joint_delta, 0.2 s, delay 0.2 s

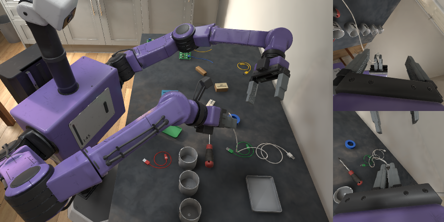R joints 125 17 81 89 76 51 -21, 569 124 300, 61 57 -55, 75 -20 63, 10. L joints 120 44 69 50 139 101 24, 629 245 330, 15 -90 -40, 66 -21 72, 94. Torso joints 610. Base. Camera 611 -335 837, -32 57 -75, 87 49 0

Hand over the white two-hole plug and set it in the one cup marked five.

R502475483503591642459490 L481434468270422732342500 B500500500
